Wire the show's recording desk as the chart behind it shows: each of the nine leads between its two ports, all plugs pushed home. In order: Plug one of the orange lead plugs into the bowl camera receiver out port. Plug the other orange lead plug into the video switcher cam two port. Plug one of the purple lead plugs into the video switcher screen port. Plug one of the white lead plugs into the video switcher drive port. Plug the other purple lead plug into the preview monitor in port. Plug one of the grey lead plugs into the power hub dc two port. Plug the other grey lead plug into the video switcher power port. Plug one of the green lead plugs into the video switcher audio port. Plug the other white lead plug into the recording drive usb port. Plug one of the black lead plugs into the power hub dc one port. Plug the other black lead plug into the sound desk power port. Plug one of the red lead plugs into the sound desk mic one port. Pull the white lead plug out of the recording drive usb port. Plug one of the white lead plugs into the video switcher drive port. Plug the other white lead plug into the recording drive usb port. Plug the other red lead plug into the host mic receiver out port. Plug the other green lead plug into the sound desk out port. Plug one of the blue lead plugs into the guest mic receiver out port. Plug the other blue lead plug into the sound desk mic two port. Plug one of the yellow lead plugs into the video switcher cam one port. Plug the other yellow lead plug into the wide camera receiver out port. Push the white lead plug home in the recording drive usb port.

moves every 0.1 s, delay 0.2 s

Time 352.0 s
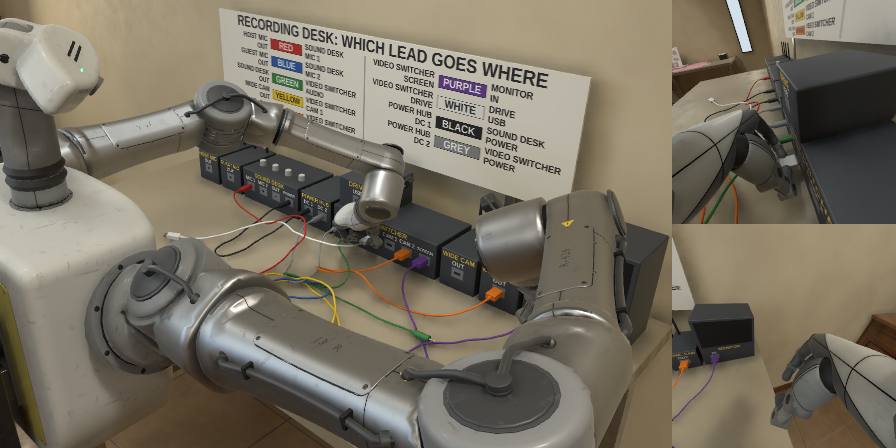C527 R571629436494591542599500512010t517532622i518569624m507547580r489543571e525578327 L517677578527590533578500437003t517464622i519437623m507451567r489453560e447595543

L503500505t502479492
L503500506501499499500t501479492
L503500506t501479492
L502500505t501479492
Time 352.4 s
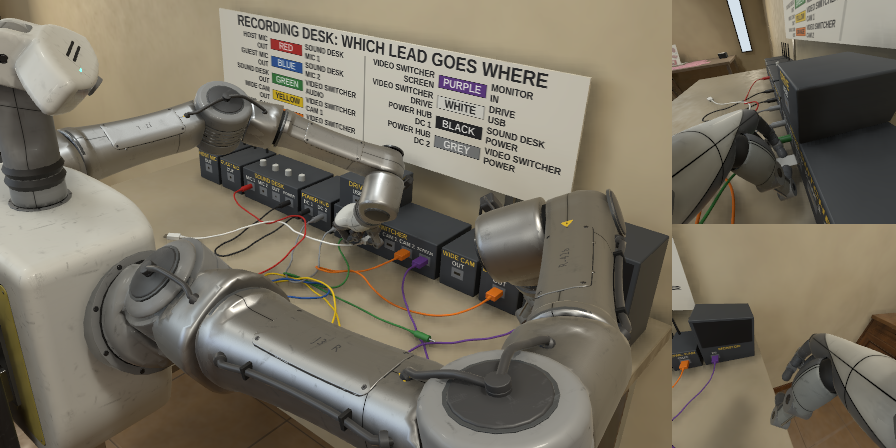C527 R571629435495591542599500512010t517532622i518569624m507547580r489543571e525578327 L517677578529589535578500437003t517463622i519436623m507451567r489453560e447595542

Lt501480492
L500499503t501480492
L500499502t501480492
Lt502480492
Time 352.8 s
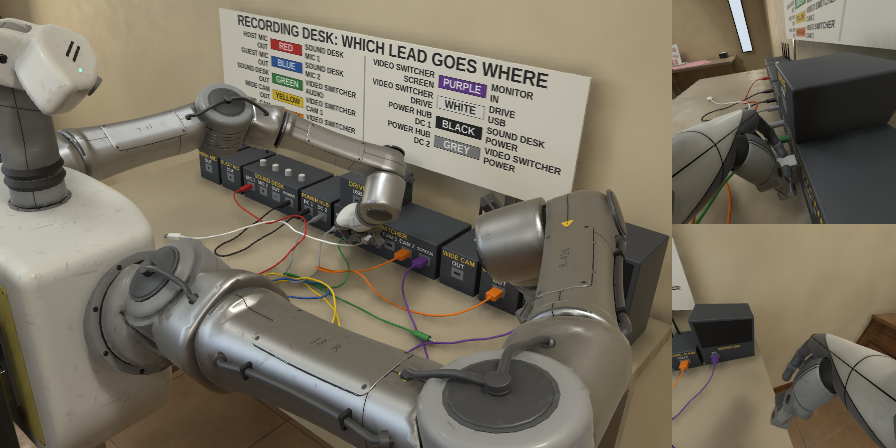C527 R571629436494591542599500512010t517532622i518569624m507547580r489543571e525578327 L518677579529589536578500438003t517463622i520436623m507451567r489453560e448596542

Lt502480492
L500499502t502480492
Lt502480492
Lt502482493i503518490
Lt501492497i501509496
L499499501t500500499i501500500
Lt500501500
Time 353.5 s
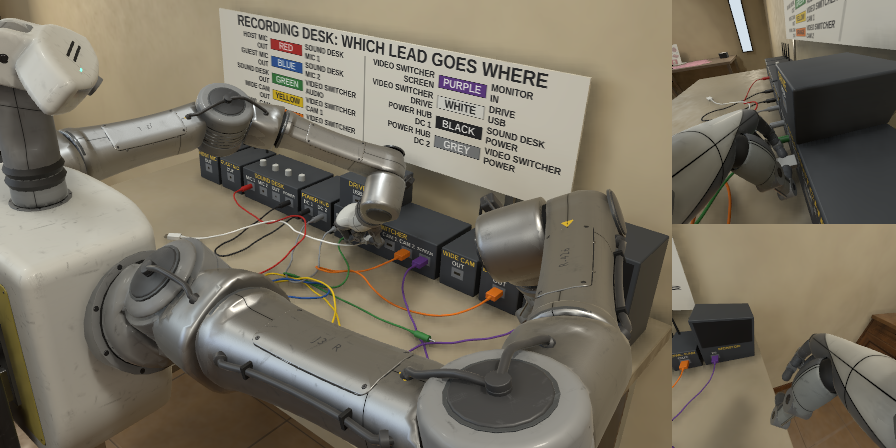C527 R571629436494591542599500512010t517532622i518569624m507547580r489543571e525578327 L518677579529589536578500438003t517463622i519436623m507451567r489453560e448596542

Li501500500
Lt500501500i500500499
Lt500502500i500499500
Lt500503500i500498500
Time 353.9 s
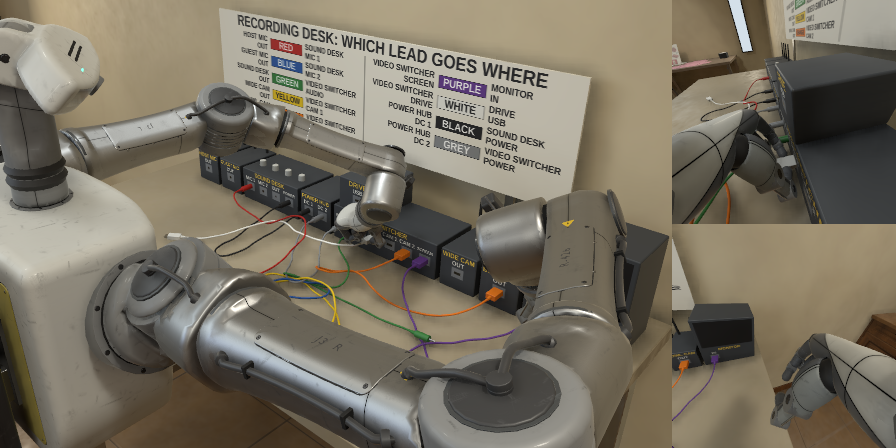C527 R572629436494591542599500512010t517532622i518569624m507547580r489543571e525578327 L518677579529589536578500438006t517465622i520434624m507451567r489453560e447595542

Li500498500
Lt500501500
Li499498500m500501505r500502505
L498499499m500502508
Li499499500m500501509r500501506
L496493498m500500507r500501506
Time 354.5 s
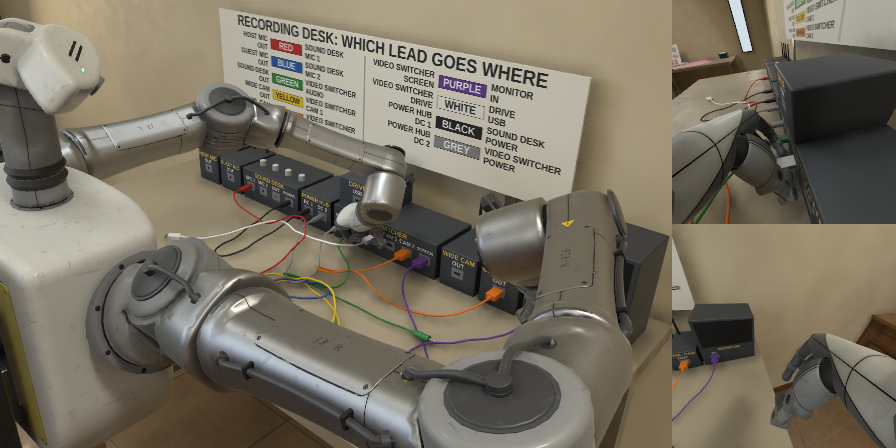C527 R571629436494591542599500512010t517532622i518569624m507547580r489543571e525578327 L518677579529589536578500438010t517468622i519431624m507452570r489454562e447595542

L494485497t500500501m499500505r500501505
L489477491r500502504
L481474485500498500500r500501502
L469476485500491500500
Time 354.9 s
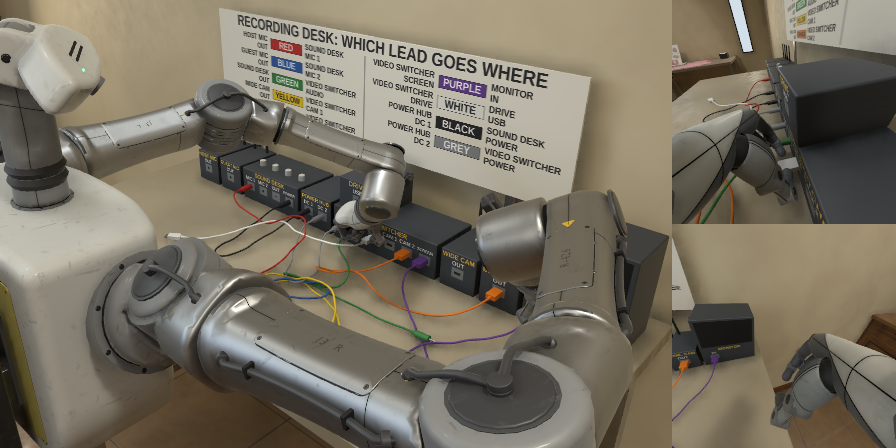C527 R572629436494591542599500512010t517532622i518569624m507547580r489543571e525578327 L517674578529589536578500438010t517468622i518431624m507453579r489456570e445591544

L457481490499483500500
L450487495499476500500
L447491499499472501500
L445493500499470501500e482497513
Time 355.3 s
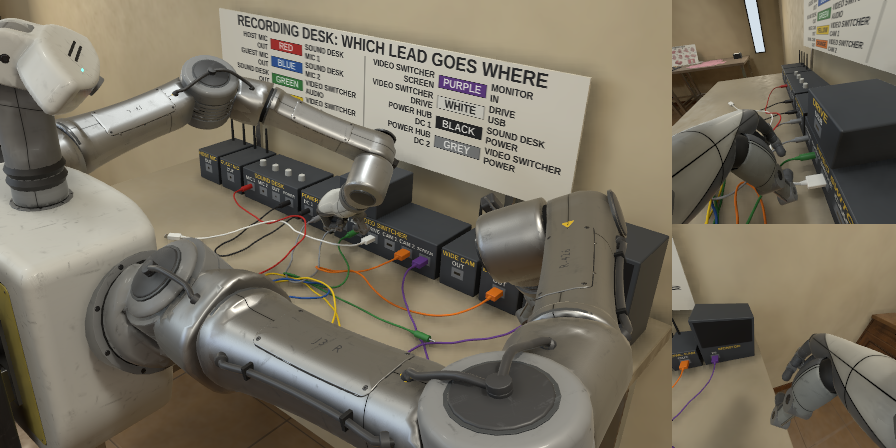C527 R571629436494591542599500512010t517532622i518569624m507547580r489543571e525578327 L503665573524588540587499451010t517468623i518431624m506453580r489457571e438583549

L444492500498470501500e482488510
L445492501498470501500e482484508
L446493502499470501500e478490511
L447494505499469501500e475493513
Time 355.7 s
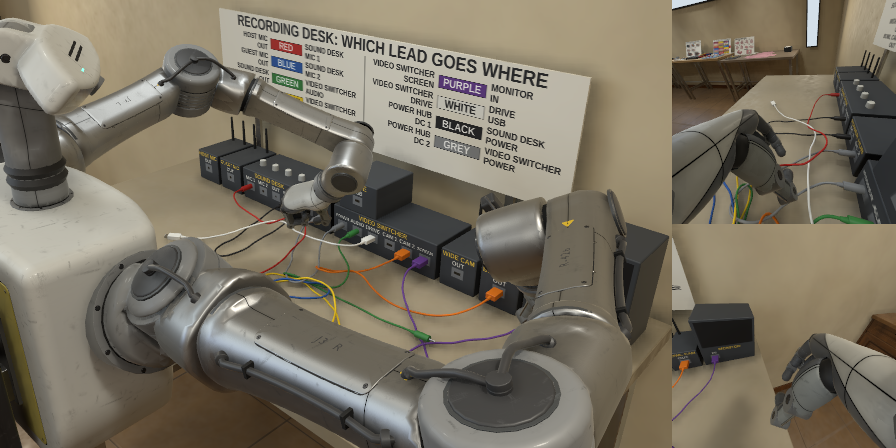C527 R571629436494591542599500512010t517532622i518569624m507547580r489543571e525579327 L480662573506589545599499490010t517468623i518431624m506453580r489457571e429578555

L447497508498469501500e473496514
L450498511498469501500e471501515
L452500513498469500500e468506516
L455502516499469500500
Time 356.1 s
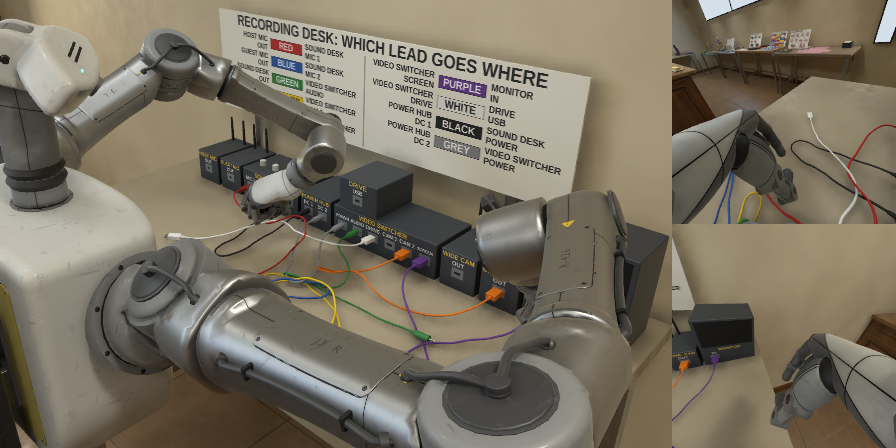C527 R571629436494591542599500512010t517532622i518569624m507547580r489543571e525578327 L458660575487589543595499532010t517468623i518431624m506453580r489457571e416575560

L457503518499469500500
L459505520499469500500
L461506522499470500500
L462508524500470500500
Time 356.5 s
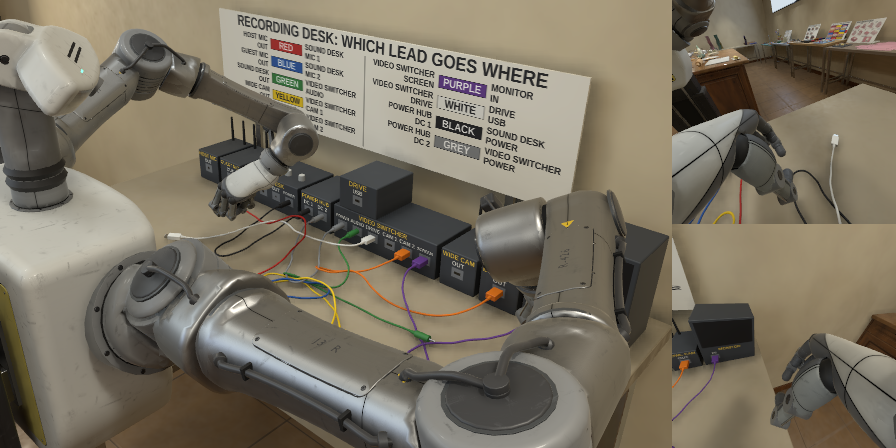C527 R571629436494591542599500512010t517532622i518569624m507547580r489543571e525579327 L440660581470590532572499570010t517468623i518431624m506453580r489457571e402579567

L463508525500470500500
L463509526500470499500
L464510526500471499500
L467516522500475499500
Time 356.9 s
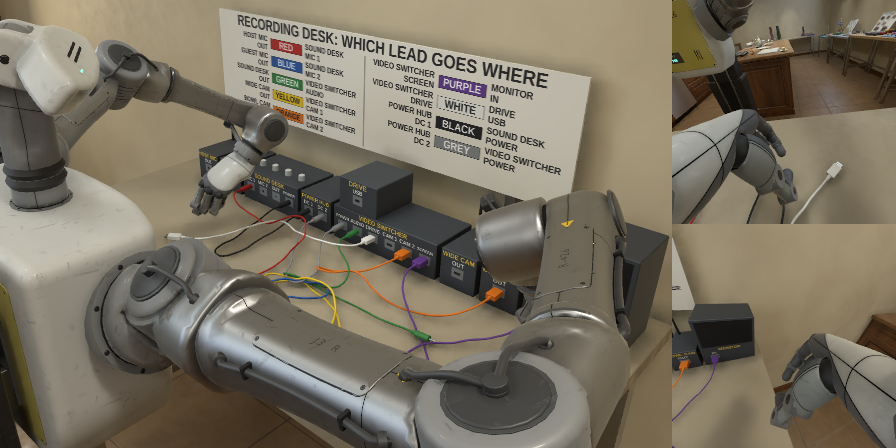C527 R571629436494591542599500512010t517532622i518569624m507547580r489543571e525579327 L424664591460590515535500593010t517468623i518431624m506453580r489457571e389585570

L472523516500481499500
L480525510500488500500
L488521505500495500500
L494516501501499500500
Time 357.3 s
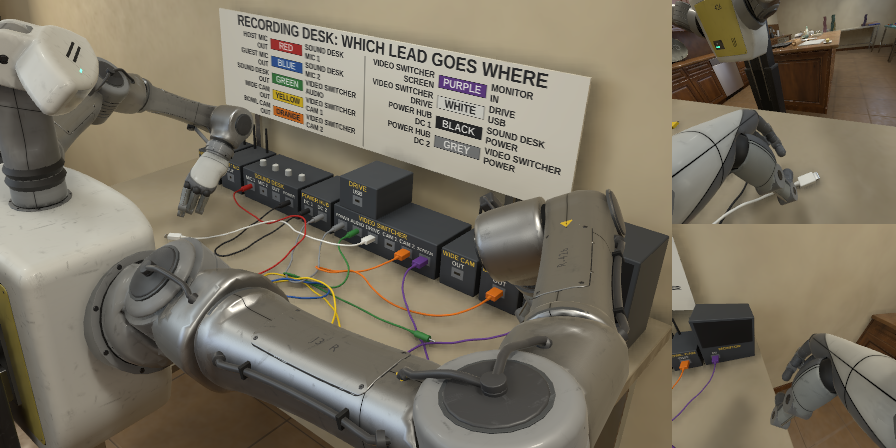C527 R571629436495591542599500512010t517532622i518569624m507547580r489543571e525579327 L411672599458591501502500600010t517468623i518431624m506453580r489457571e381594572

L496511499
L497507498
L498504499
hold
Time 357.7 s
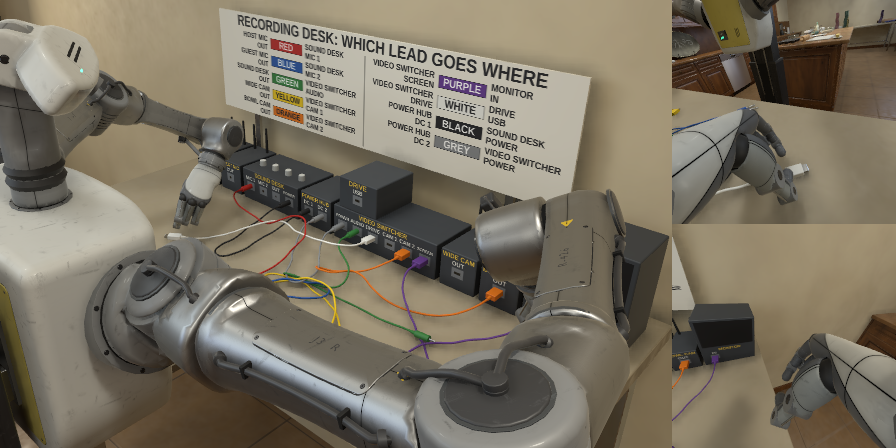C527 R571629436494591542599500512010t517532622i518569624m507547580r489543571e525579327 L409678599457591500500500600010t517468623i518431624m506453580r489457571e381597572

L499500500
hold
hold
hold
hold
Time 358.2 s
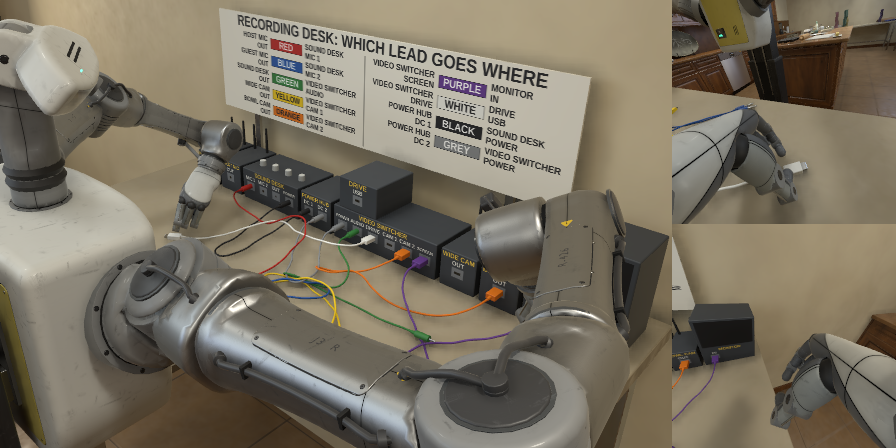C527 R571629436494591542599500512010t517532622i518569624m507547580r489543571e525579327 L409679599458591500500500600010t517468623i518431624m506453580r489457571e381598572

L500503498500503500500t500502500i500498500
L501507497500505500500
L500511497500506500500
L498512498500505499500i499500500
L495512498
L494510499500501500500
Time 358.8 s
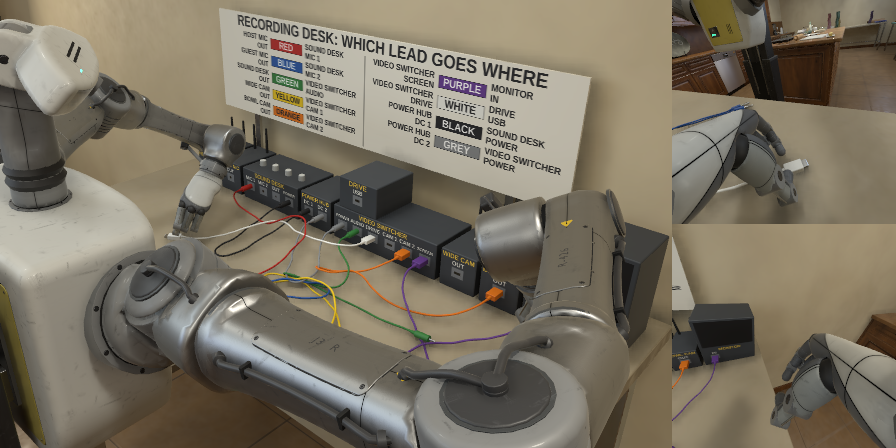C527 R571629436494591542599500512010t517532622i518569624m507547580r489543571e525579327 L409682599458591503507500600012t516470623i518429624m506453580r489457571e382599572

L495507500
L498504500
hold
hold
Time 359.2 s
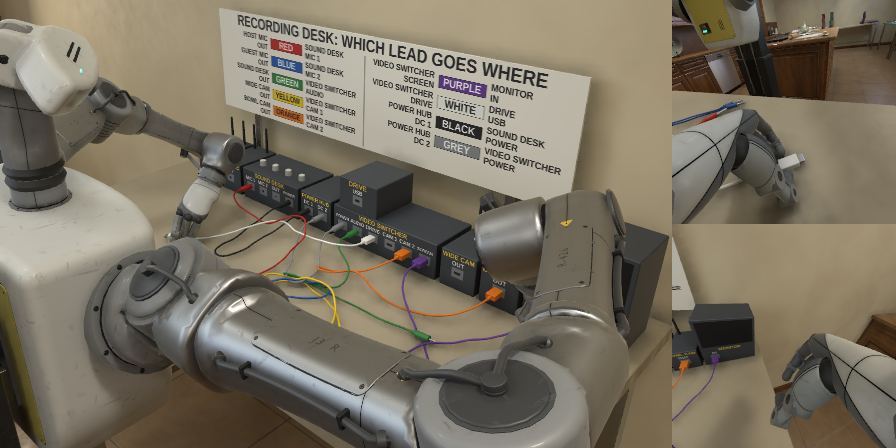C527 R571629436495591542599500512010t517532622i518569624m507547580r489543571e525578327 L408686599458591504508500600012t516469622i518429623m506453580r489457571e382601572

hold
Lt500497500i500503500
Lt501496500i501504500
hold
L498502499t500496501i500504501
Li500504501
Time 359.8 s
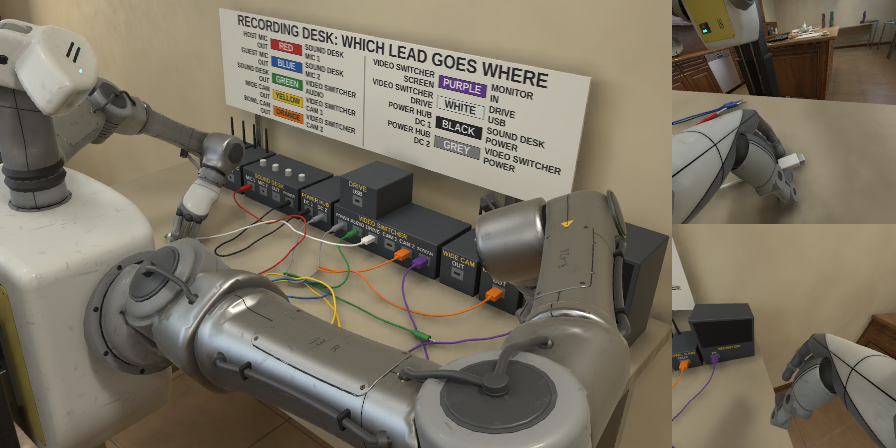C527 R571629436494591542599500512010t517532622i518569624m507547580r489543571e525578327 L408686599458591504508500600008t517467622i519432623m506453580r489457571e382601572

Lt501497501i500504501
Lt500497499i500503499
Lt501489496i502510495m500500498r500500498
Lt502482493i503517491m501500496r500500497
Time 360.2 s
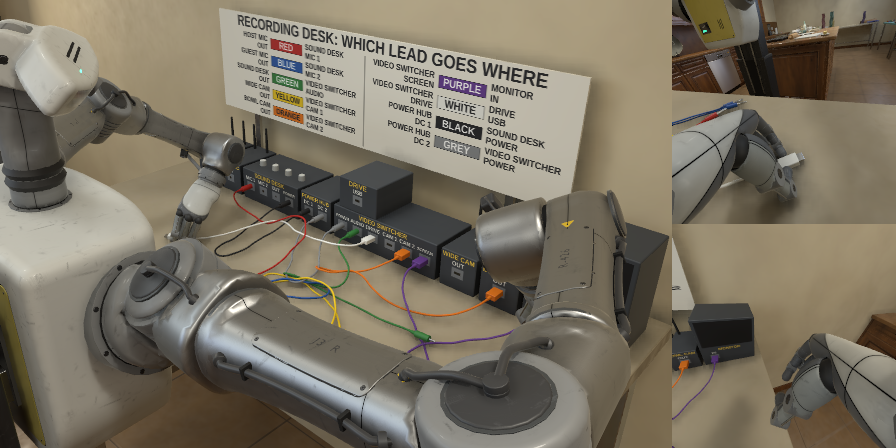C527 R571629436494591542599500512010t517532622i518569624m507547580r489543571e525578327 L408686599458591504508500600005t517465622i519434624m506453580r489457571e382601572

Lt501480492i503518490r500500497
Lt502481493i503518491m500500497r500500497
Lt502480493m500500497r500500497
Lt502481493m500500497r500500497
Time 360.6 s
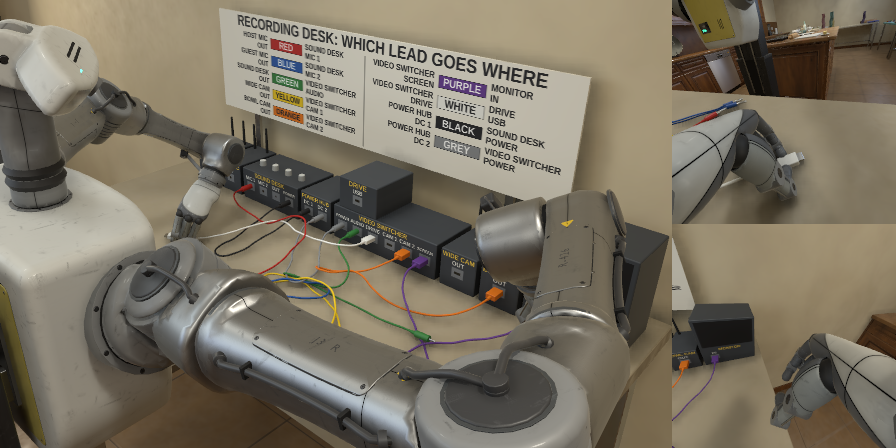C527 R571629436494591542599500512010t517532622i518569624m507547580r489543571e525579327 L408686599458591504508500600002t518463621i519436622m507453576r489457568e382601572

Lt501481493m500500497r500499497
Lt501481493m500500497r500499497
L498497500t501481493m500500497r500499497
L498490500t501481493m500500497e502493499
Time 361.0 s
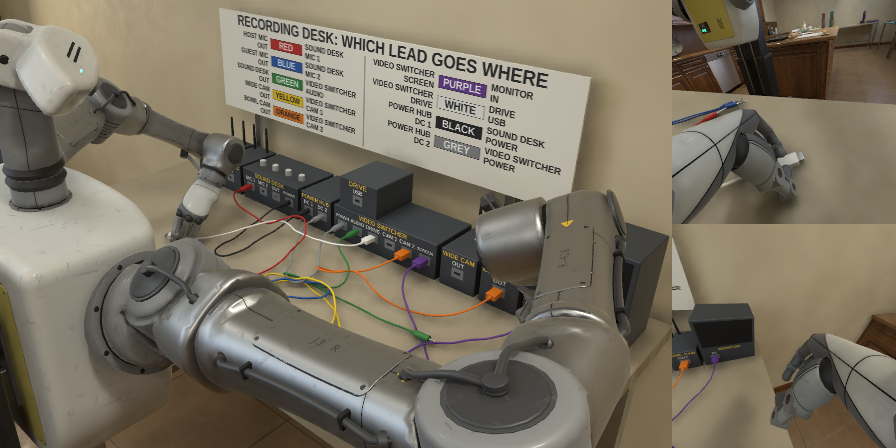C527 R571629436494591542599500512010t517532622i518569624m507547580r489543571e525579327 L408686599458591504508500600002t518463621i519436622m507453572r489456564e382601572

L499479499t501483493i503516492m500499498r500499498
L500468499t501488496i502511495m500499498
L504462500500505500500t500492497i500507497m500499498r500499499
L510461503500512500500t500491497i500508496m500499499r500499499
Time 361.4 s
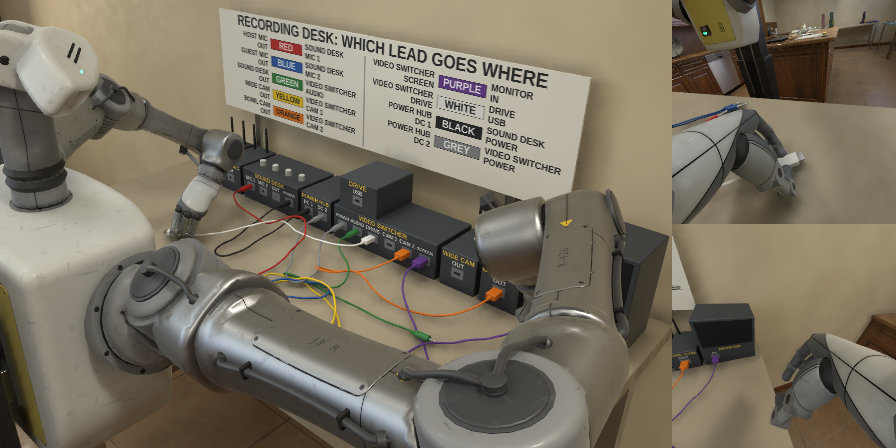C527 R571629436494591542599500512010t517532622i518569624m507547580r489543571e525579327 L408681599458591504509500600002t518463621i520436623m507453569r489455561e381595572

L519464505500519500500t501489496i502511495
L526469507500525500500t501487495i503513494
L530474507500528501500t501484494i503515493
L531476506500529501500t501483494i502516492
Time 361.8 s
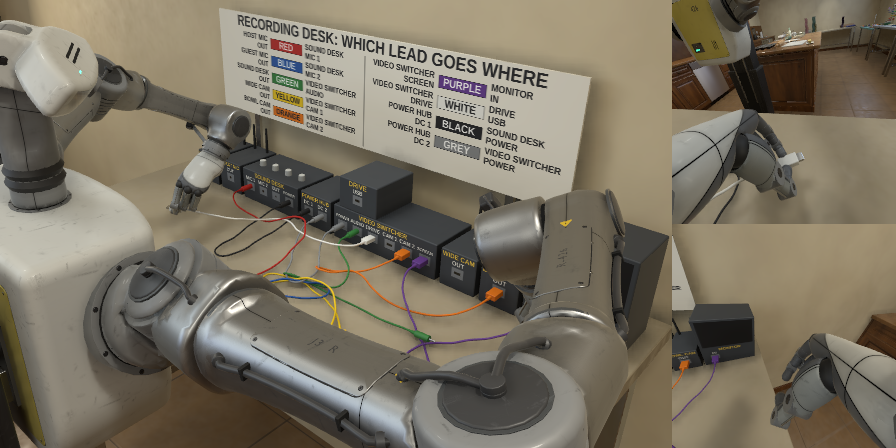C527 R571629436495591542599500512010t517532622i518569624m507547580r489543571e525579327 L413666601461591512528499596003t517463621i519435623m507451567r489454560e386586571

L531478504500530501500t501481492i502518490
L533481501500530500500t502480492e530481490
L535485498500530500500t501483493i501516491
L537487495501530500500t502481492i495517490
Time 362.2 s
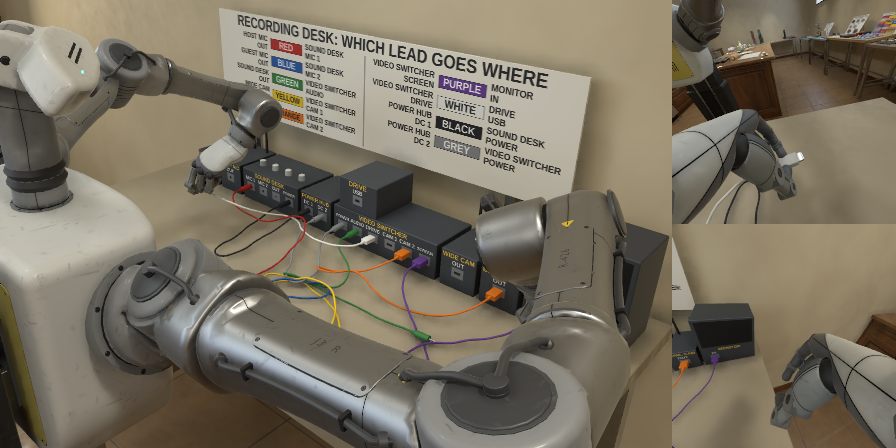C527 R571629436494591542599500512010t517532622i518569624m507547580r489543571e525579327 L427656604468591527565500576002t518463621i524436623m507451568r489454560e398579568

L537490493501529500500t502483493i496515492
L538490492501529500500t502486495i501513494
L538491489500530500500t502484494i498515492
L538492486500530500500t502486495i501513494
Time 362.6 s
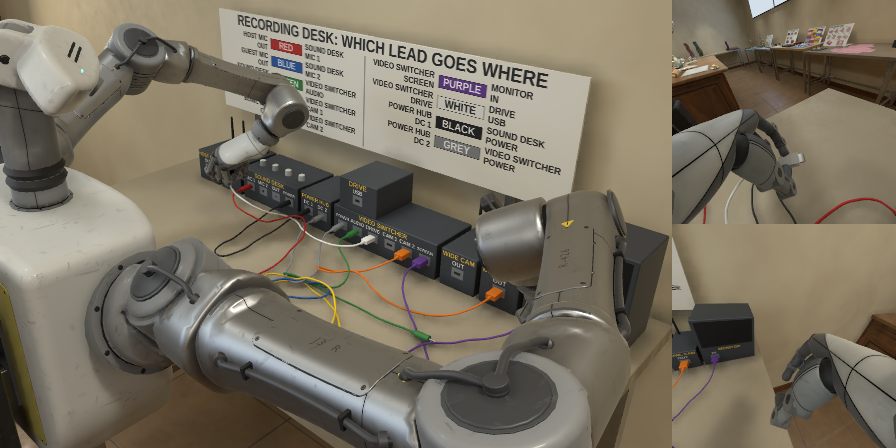C527 R571629436494591542599500512010t517532622i518569624m507547580r489543571e525579327 L443651603482591538591500542003t518463621i521436623m507451568r489454560e407572563

L538494481500529500500t503483494i503515493
L538495473499529499500t503481492i504517491
L538498468499528499500t503480492
L538500465499527500500t503480491i500520489
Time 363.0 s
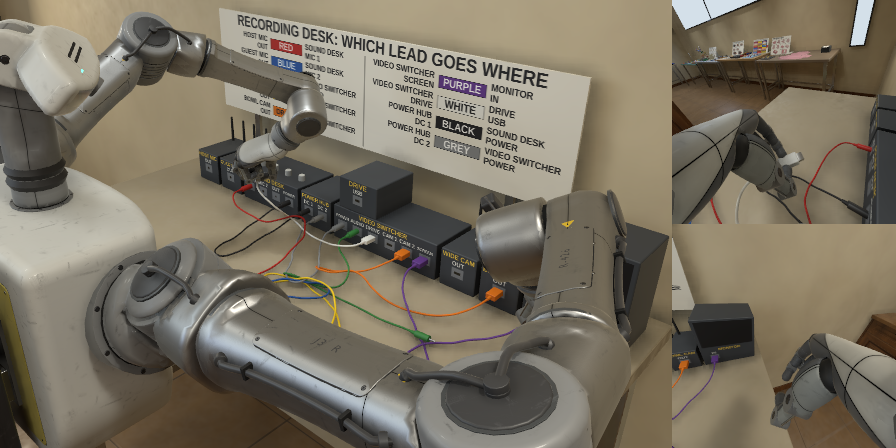C527 R571629436494591542599500512010t517532622i518569624m507547580r489543571e525579327 L461649597499591542600500501003t518463622i520436623m507451568r489454560e414566559

L539503466499526500500e523493486
L542506469499527500500t504480491
L543508474499526500500
L544510478499525500500i503519490
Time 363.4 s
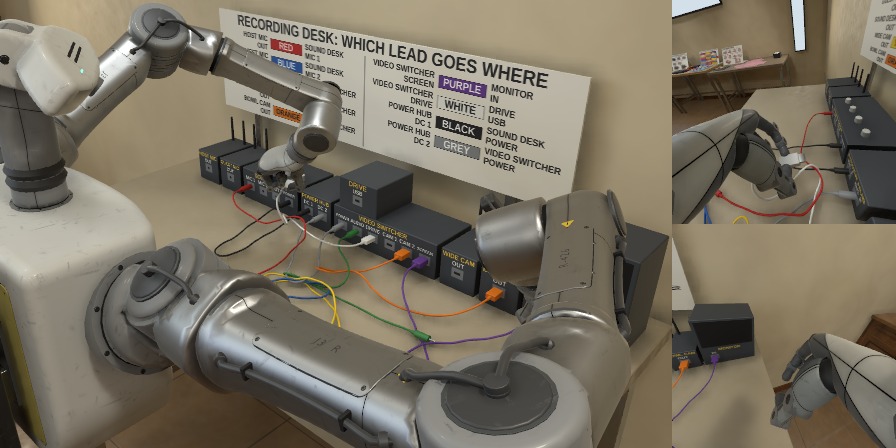C527 R571629436494591542599500512010t517532622i518569624m507547580r489543571e525578327 L478650582515591538593500462003t518462622i520436623m507451568r489454560e423563553

L541511489499520500500
L534512505499512499500
L525511515499505499500
L516509517500502499500
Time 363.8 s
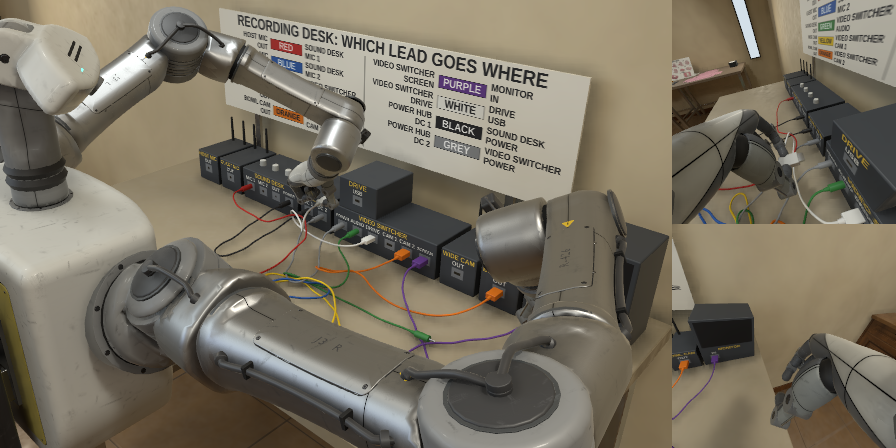C527 R571629436494591542599500512010t517532622i518569624m507547580r489543571e525578327 L497654575525592530576501435002t518462621i523436623m507451568r489454560e431567549

L510505514
L505503510
L503502506t505482493i499518491
L502501504t504487496i497513494
